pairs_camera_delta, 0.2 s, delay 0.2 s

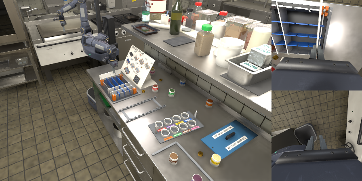R -910 -761 2340, 0 81 58, -39 -54 75, 18. L -210 -179 1751, 1 81 59, -50 -51 70, 3. Base. Camera 1009, 0 -81 -59

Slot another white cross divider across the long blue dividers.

R: position x=+0 y=+0 z=+0 | L: position x=+47 y=+44 z=-42 rotation rx=-0.5 ry=+0.0 rz=+0.0 grip=-3 | base forward=+0 left=+0 turn_left=+0.0
